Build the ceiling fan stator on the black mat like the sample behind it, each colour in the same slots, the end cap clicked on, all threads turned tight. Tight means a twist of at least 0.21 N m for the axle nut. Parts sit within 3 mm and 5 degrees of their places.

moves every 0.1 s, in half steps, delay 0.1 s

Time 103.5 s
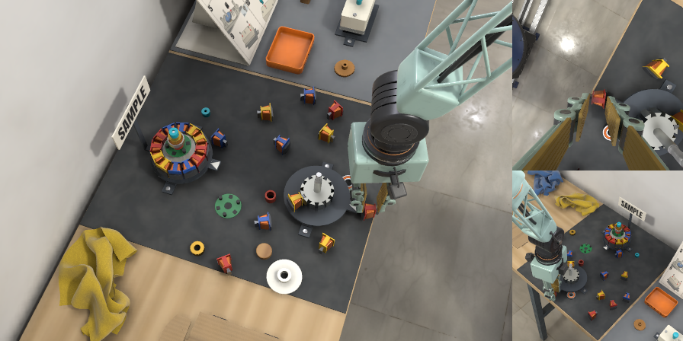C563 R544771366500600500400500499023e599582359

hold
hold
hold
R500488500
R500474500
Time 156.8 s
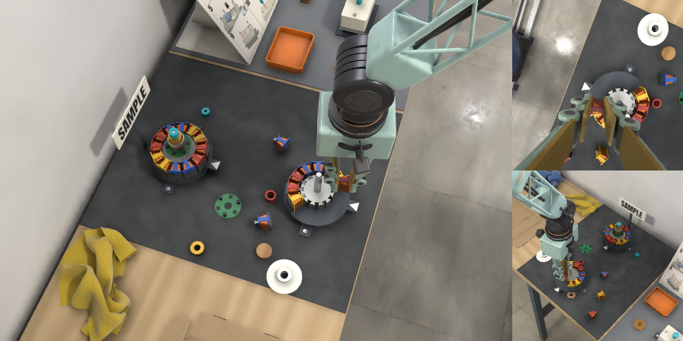C563 R530755370500600500400500508021e603578360

R501504498
R501510498
R501518498
R500522500
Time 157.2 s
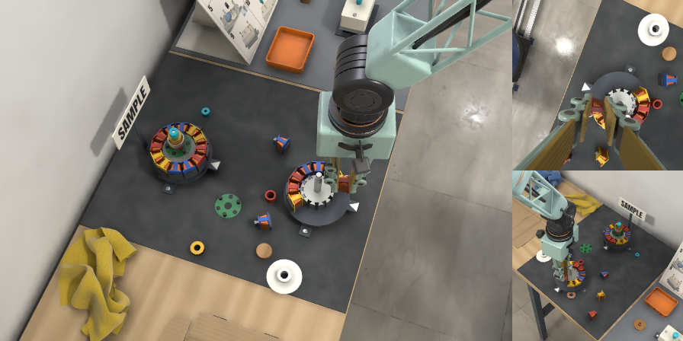C563 R530756370500600500400500508021e603579360

R500526500
R500526500
R500524500
R500522500
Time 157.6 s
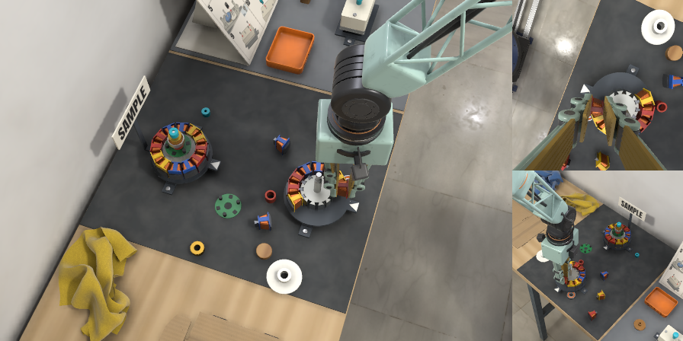C563 R530761370501600500400501508021e600582360

R500518500499500502500
R500514500
R502506501
R500504500
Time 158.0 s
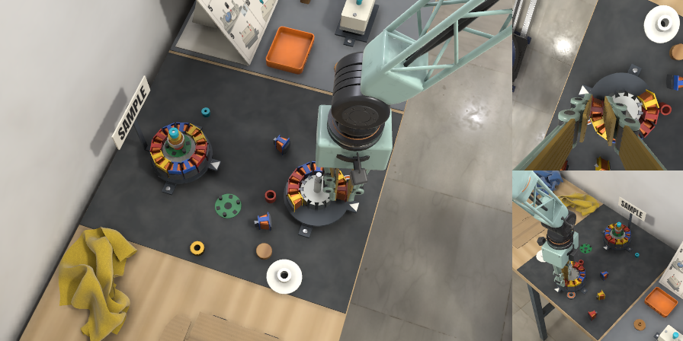C563 R530765370500600500400500508021e598584361

hold
hold
R500502500500500500510
R500502500500500500508
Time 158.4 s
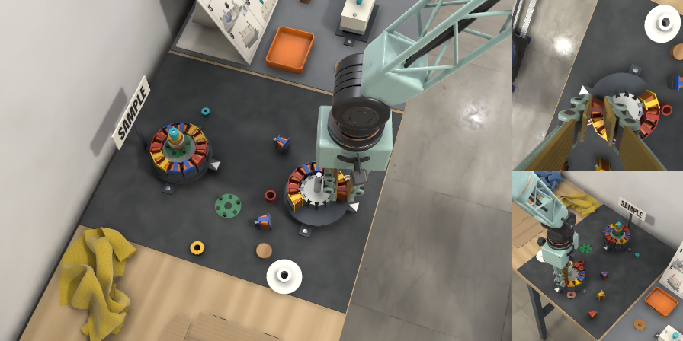C563 R530765370500600500400500508021e598585361

hold
hold
hold
hold
